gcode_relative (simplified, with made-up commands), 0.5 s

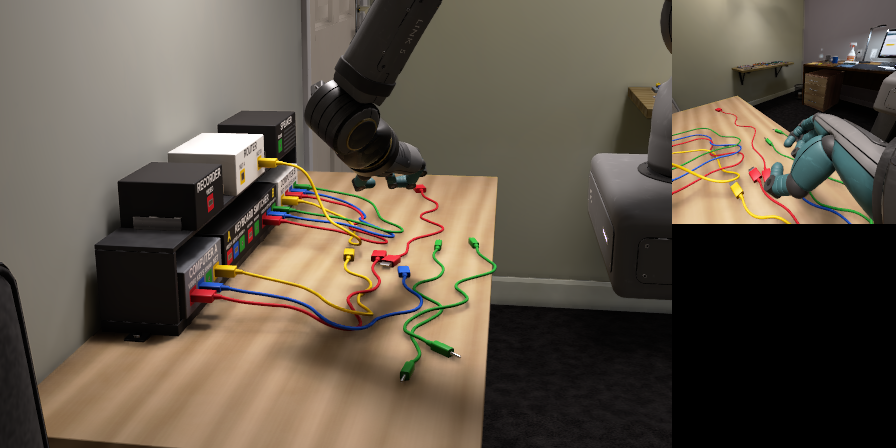R 427 -133 885, 36 -64 -68, -88 -48 0, 15, tips 14 20 90, 14 59 91, 5 37 62. Base. Camera 283 1009 1165, 17 -95 -28, -98 -17 -1

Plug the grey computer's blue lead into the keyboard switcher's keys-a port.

G91 G1 X-29.6 Y25.1 Z-46.3 A0.7 B0.4 C-12.5 S15.4
